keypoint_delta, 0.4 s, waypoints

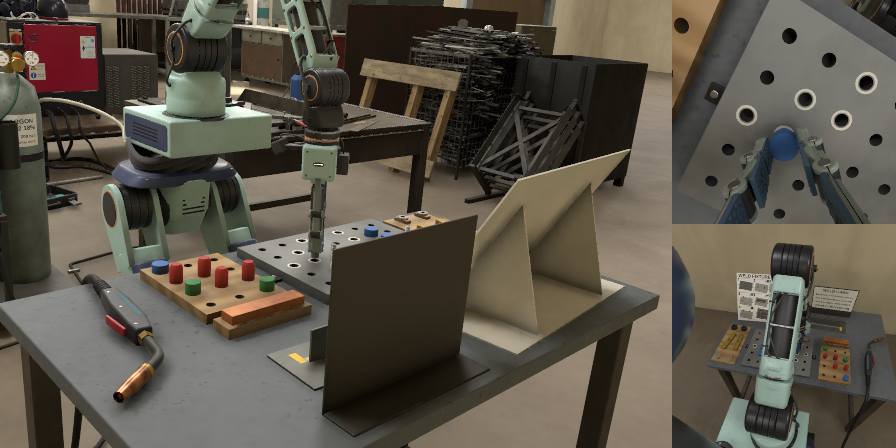R -9 423 1224, 0 100 0, 6 0 100, 28. Base. Camera 488, 2 31 95, 100 -7 0

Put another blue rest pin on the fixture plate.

R500511500502500528499500471 B500500500
